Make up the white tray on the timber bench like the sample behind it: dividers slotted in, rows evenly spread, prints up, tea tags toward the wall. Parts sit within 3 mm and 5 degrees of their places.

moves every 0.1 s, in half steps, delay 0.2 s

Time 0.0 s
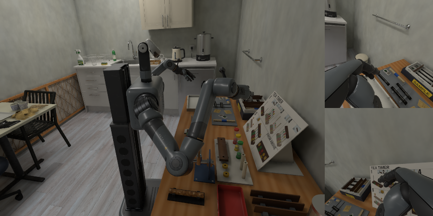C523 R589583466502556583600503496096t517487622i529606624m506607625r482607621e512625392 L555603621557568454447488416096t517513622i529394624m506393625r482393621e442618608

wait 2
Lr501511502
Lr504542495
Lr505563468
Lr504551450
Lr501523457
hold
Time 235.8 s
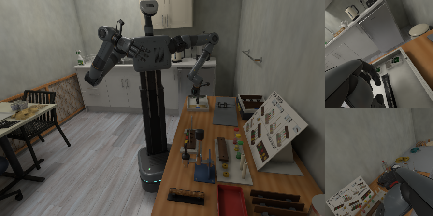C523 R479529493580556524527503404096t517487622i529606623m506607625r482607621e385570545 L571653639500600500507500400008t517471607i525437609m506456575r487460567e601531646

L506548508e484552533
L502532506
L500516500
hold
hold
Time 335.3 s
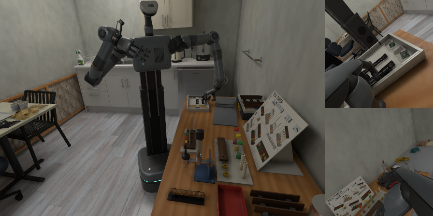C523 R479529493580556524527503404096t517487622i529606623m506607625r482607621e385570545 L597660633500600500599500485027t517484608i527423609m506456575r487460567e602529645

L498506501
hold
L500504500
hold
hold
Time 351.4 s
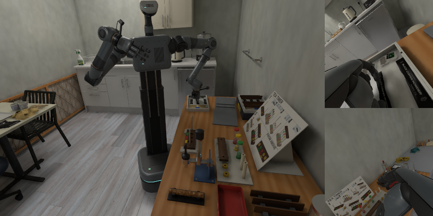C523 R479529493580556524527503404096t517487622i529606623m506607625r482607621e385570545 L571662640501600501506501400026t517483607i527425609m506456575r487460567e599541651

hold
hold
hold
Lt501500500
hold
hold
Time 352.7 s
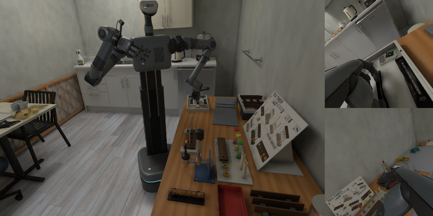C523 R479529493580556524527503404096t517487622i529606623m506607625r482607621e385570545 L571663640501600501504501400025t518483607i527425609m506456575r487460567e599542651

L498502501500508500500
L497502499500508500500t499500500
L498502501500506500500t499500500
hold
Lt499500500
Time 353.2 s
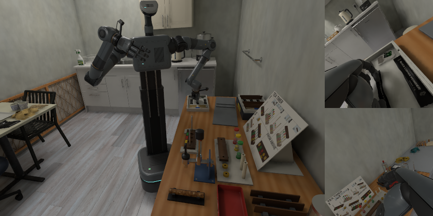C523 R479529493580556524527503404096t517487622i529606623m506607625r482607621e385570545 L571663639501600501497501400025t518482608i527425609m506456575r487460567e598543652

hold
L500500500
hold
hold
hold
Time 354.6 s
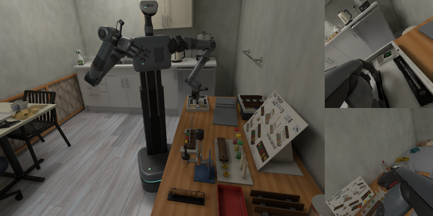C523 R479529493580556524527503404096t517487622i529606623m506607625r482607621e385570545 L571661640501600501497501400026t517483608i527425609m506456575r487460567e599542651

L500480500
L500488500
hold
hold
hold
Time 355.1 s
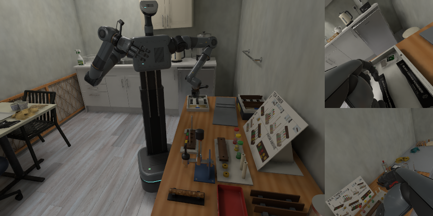C523 R479529493580556524527503404096t517487622i529606623m506607625r482607621e385570545 L571657639501600501497501400026t517483608i527425609m506456575r487460567e600537649

L520500500499500492500
L539500499497498482500
L553500497496498476500
L559500496495498472500
L558506497495498474500
L546514500498498479500
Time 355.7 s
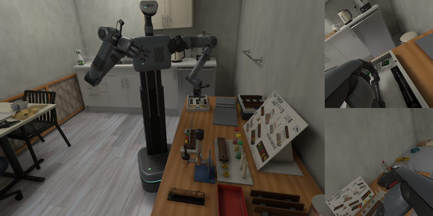C523 R479529493580556524527503404096t517487622i529606623m506607625r482607621e385570545 L580657639514599499498499400026t517483608i527425609m506456575r487460567e600536649

L526522500499500487500
L508526499
L500520500
L500512500
L500506500
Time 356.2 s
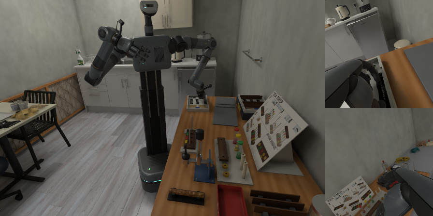C523 R479529493580556524527503404096t517487622i529606623m506607625r482607621e385570545 L589662638527596497498497400026t517483608i527425609m506456575r487460567e599542651

Lt501500500
hold
Lt500499500
hold
hold
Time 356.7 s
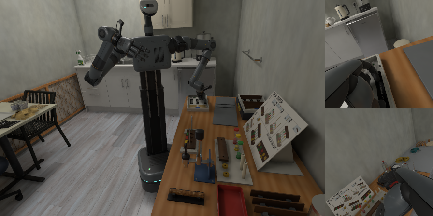C523 R479529493580555524527503404096t517487622i529606623m506607625r482607621e385570545 L589663639527596497498498400026t518483607i527425609m506456575r487460567e599543651

Lt500500501
L498502501
L491502499
L484504498
L481504497
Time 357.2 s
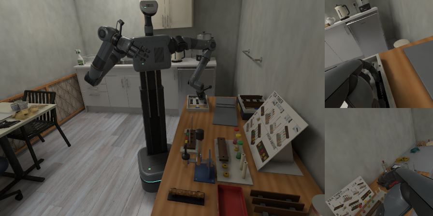C523 R479529493580555524527503404096t517487622i529606623m506607625r482607621e385570545 L588663638527596497498498400025t518482608i527425609m506456575r487460567e598543652

L479502496t498501500i500500501e492514512
L479502496
L481504497t498501500
L488504497
hold
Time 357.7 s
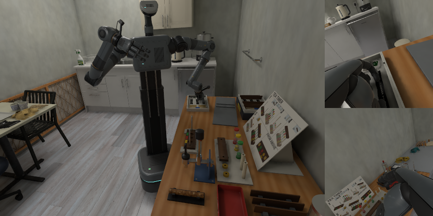C523 R479529493580555524527503404096t517487622i529606623m506607625r482607621e385570545 L584663638527596497498498400025t518482608i527425609m506456575r487460567e597546653

hold
hold
hold
L497502499t498501501
L497498499
L497484499
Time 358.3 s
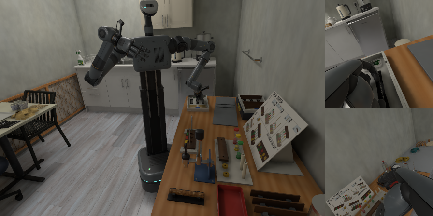C523 R479529493580556524527503404096t517487622i529606623m506607625r482607621e385570545 L583663638527596497498498400025t517482608i527425609m506456575r487460567e597546653

L497466499
L500460500t501500500
L500468500i500500499
L500482500t501500499
hold
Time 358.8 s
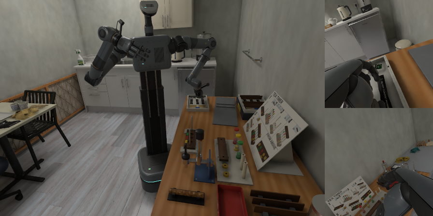C523 R479529493580556524527503404096t517487622i529606623m506607625r482607621e385570545 L583656637527596497498497400026t516483608i527425609m506456575r487460567e599538651

hold
hold
L472500505501500508500
L443502509502500519500
L423504513502500525500
L415506515503500527500
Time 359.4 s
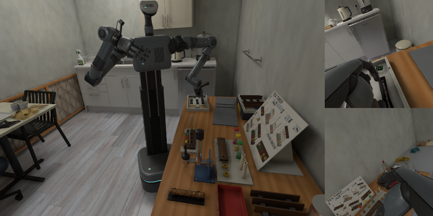C523 R479529493580556524527503404096t517487622i529606623m506607625r482607621e385570545 L577655638521598498498498400026t517483607i527425609m506456575r487460567e599538651

L419510513503500527500
L433518511503500523500
L461526506501500513500
L488530503
L500524500501500502500
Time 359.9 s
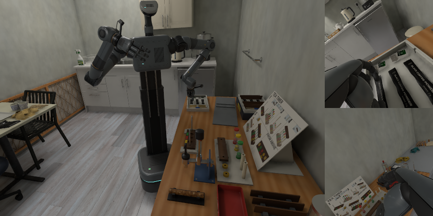C523 R479529493580556524527503404096t517487622i529606623m506607625r482607621e385570545 L558659642501600500499500400026t517483607i527425609m506456575r487460567e596546655

L502514499
L500506500
L500502500
L501500497
L503500497500498500500i500500501e496502506
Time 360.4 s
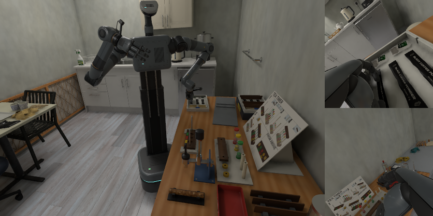C523 R479529493580556524527503404096t517487622i529606623m506607625r482607621e385570545 L558663642500600500499500400025t517483607i527425608m506456575r487460567e595549655

L502500495t501500501e496502506
L500500496500498500500
hold
L501502497
hold
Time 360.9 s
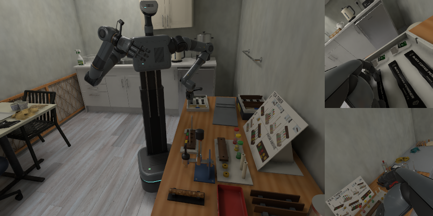C523 R479529493580556524527503404096t517487622i529606623m506607625r482607621e385570545 L558663641500600500500500400026t517483608i527425609m506456575r487460567e595549656

Lt500500499
hold
hold
hold
hold
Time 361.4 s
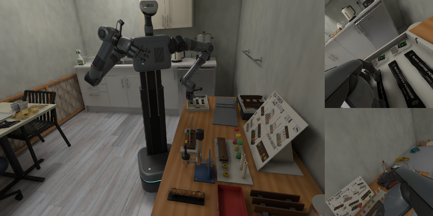C523 R479529493580556524527503404096t517487622i529606623m506607625r482607621e385570545 L558663641500600501500501400025t518482607i527425609m506456575r487460567e595549656

hold
L501502497
L503502497
L503500497
hold
L502498499
L500482500i500500499
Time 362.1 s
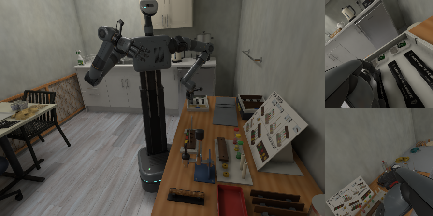C523 R479529493580555524527503404096t517487622i529606623m506607625r482607621e385570545 L559662640500600500500500400025t518482607i527425609m506456575r487460567e595549656

L498464501
L498460501
L500468500
L500482500i500500501
hold
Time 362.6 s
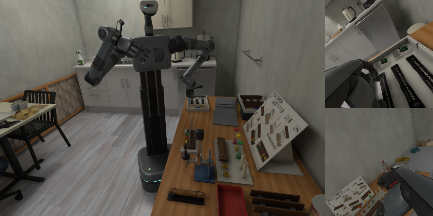C523 R479529493580556524527503404096t517487622i529606623m506607625r482607621e385570545 L559656640500600500500500400025t518482607i527425608m506456575r487460567e598542653

hold
L500500500
L500502500
L500516500
L501530502500502500500
L502534504
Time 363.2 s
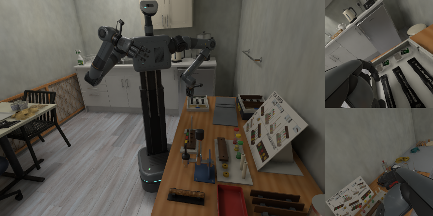C523 R479529493580556524527503404096t517487622i529606623m506607625r482607621e385570545 L559656640500600500500500400025t518482607i527425609m506456575r487460567e598542654

L501530502
L501522502
L500512500
hold
L500502500
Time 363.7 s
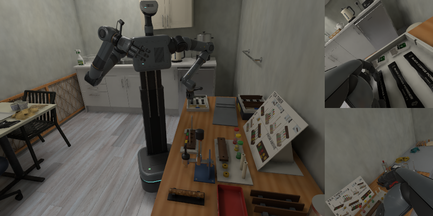C523 R479529493580556524527503404096t517487622i529606623m506607625r482607621e385570545 L559662641500600500499500400025t518482607i527425609m506456575r487460567e595549655

hold
L498500501
L496500502
hold
hold
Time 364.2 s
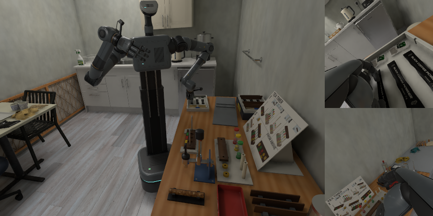C523 R479529493580556524527503404096t517487622i529606623m506607625r482607621e385570545 L559662641500600500499500400025t518482607i527425609m506456575r487460567e595549656

Li500500499
hold
hold
hold
Li500500501
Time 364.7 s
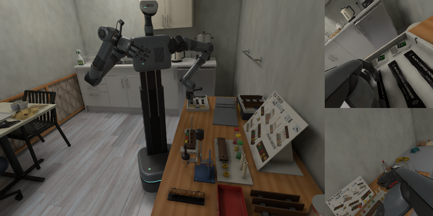C523 R479529493580556524527503404096t517487622i529606623m506607625r482607621e385570545 L558663641500600500499500400025t518482607i527425608m506456575r487460567e595549656

hold
L499500503
hold
L499500503
L499500503i500499500
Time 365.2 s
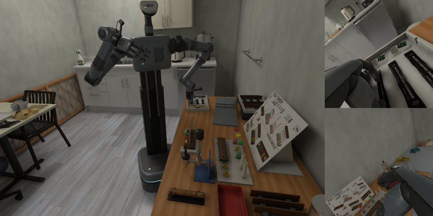C523 R479529493580556524527503404096t517487622i529606623m506607625r482607621e385570545 L558663641500600500499500400025t518483607i526426609m506456575r487460567e595549656

hold
hold
L498490501
L498472501
L500462500
L500462500
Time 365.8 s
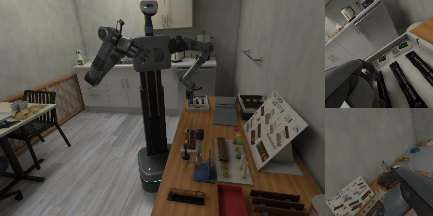C523 R479529493580556524527503404096t517487622i529606623m506607625r482607621e385570545 L558660641500600500499500400025t518483607i527425609m506456575r487460567e596546655

L500474500
L501488502
hold
L500500500
hold
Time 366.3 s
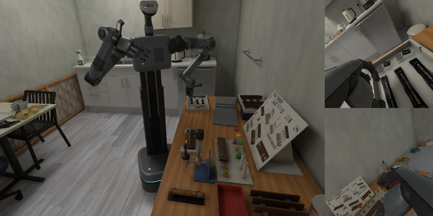C523 R479529493580556524527503404096t517487622i529606623m506607625r482607621e385570545 L558654642500600500499500400025t518483607i527425609m506456575r487460567e598540653

L500494500t500499500i500501500
L497486499t500497500i500504499m500500497r500500498e502486504
L489482494499502503500t500499500i500501500m500500499r500500499e471504554
L493480494496502502500m500500501r500500501e420520619
L500476500e370534653
L509474511502498495500m500500501r500500501e363532628
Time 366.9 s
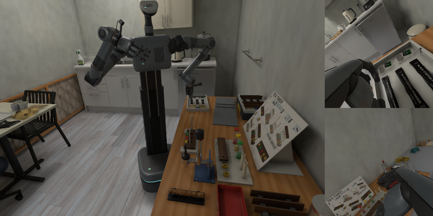C523 R479529493580556524527503404096t517487622i529606623m506607625r482607621e385570545 L556651640498600500498500400023t518481607i526427609m506456574r487460565e591541665

L509484511e414520567
Le471508519
hold
hold
hold
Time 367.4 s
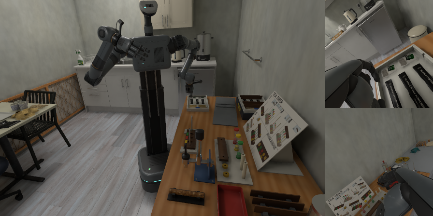C523 R478529493580555524527503404096t517487622i529606623m506607625r482607621e385570545 L558647642500600500499500400024t518481607i526426609m506456575r487460567e573545682

hold
hold
hold
hold
L523490477500492500500e475522508
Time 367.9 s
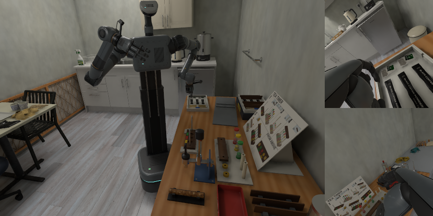C523 R478529493580555524527503404096t517487622i529606623m506607625r482607621e385570545 L558647641500600500499500400024t518481607i526426609m506456575r487460567e573545682

L545482453500484500500e478536505
L559476434501476502500e521530478
L569474423501474502500e563514449
L576472418500472500500e576498439
L573472417500472500500e576488433
